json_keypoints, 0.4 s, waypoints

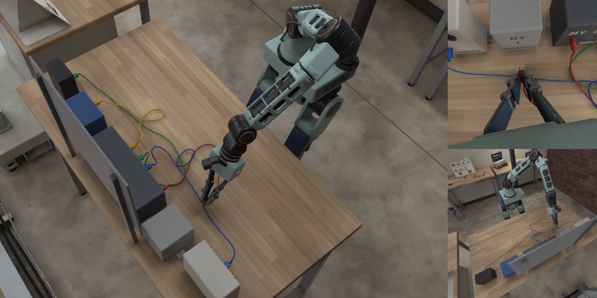R 608 240 90, 46 4 -89, 19 -98 5, 11. Base. Camera 1011 785 1451, -34 -41 -85, -79 61 3
{"arm": {"points": [553.8, 234.9, 196.2, 605.5, 255.2, 88.8, 611.5, 224.9, 90.4]}, "base": [0.0, 0.0, 0.000]}

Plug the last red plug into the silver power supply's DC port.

{"arm": {"points": [603.3, 247.8, 174.7, 661.6, 259.0, 69.9, 662.0, 239.1, 70.0]}, "base": [0.1, 0.1, 0.000]}
